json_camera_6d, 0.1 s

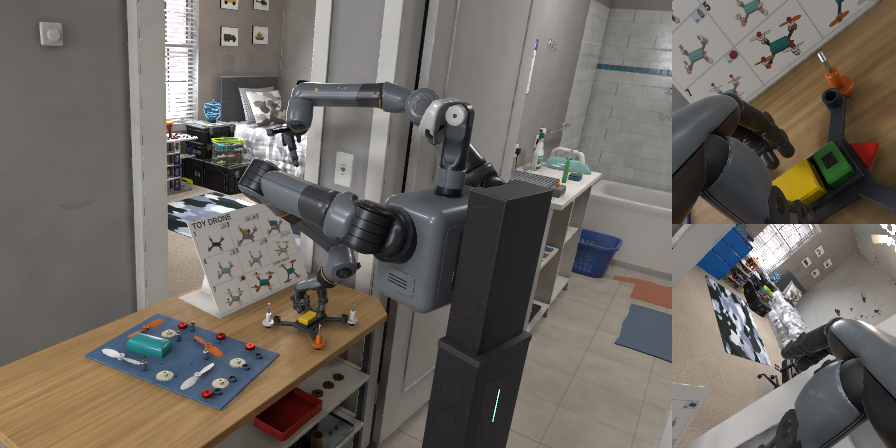R -139 -228 1746, 3 73 69, -26 -65 71, 96, tips 17 -13 122, 29 106 123, 6 107 125, -18 107 121. L -78 257 1635, -9 94 33, 83 26 -49, 43, tips 17 -16 124, 26 -76 125, 6 -75 125, -13 -42 58. Base. Camera 828, 8 -94 -32
{"right": {"position": [-0.139, -0.228, 1.746], "rotation": [-0.964, 0.205, -0.169, -0.263, -0.655, 0.709], "gripper": 0.096, "thumb": [0.017, -0.013, 0.122], "index": [0.029, 0.106, 0.123], "middle": [0.006, 0.107, 0.125], "ring": [-0.018, 0.107, 0.121]}, "left": {"position": [-0.078, 0.257, 1.635], "rotation": [0.547, -0.233, 0.804, 0.832, 0.256, -0.492], "gripper": 0.043, "thumb": [0.017, -0.016, 0.124], "index": [0.026, -0.076, 0.125], "middle": [0.006, -0.075, 0.125], "ring": [-0.013, -0.042, 0.058]}, "base": [0.000, 0.000, 0.000]}

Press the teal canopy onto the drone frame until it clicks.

{"right": {"position": [-0.139, -0.228, 1.746], "rotation": [-0.964, 0.204, -0.169, -0.263, -0.655, 0.708], "gripper": 0.096, "thumb": [0.017, -0.013, 0.122], "index": [0.029, 0.106, 0.124], "middle": [0.006, 0.107, 0.125], "ring": [-0.018, 0.107, 0.121]}, "left": {"position": [-0.091, 0.234, 1.620], "rotation": [0.510, -0.244, 0.825, 0.855, 0.246, -0.456], "gripper": 0.066, "thumb": [0.017, -0.005, 0.124], "index": [0.027, -0.088, 0.125], "middle": [0.006, -0.088, 0.124], "ring": [-0.013, -0.041, 0.063]}, "base": [0.000, 0.000, 0.000]}
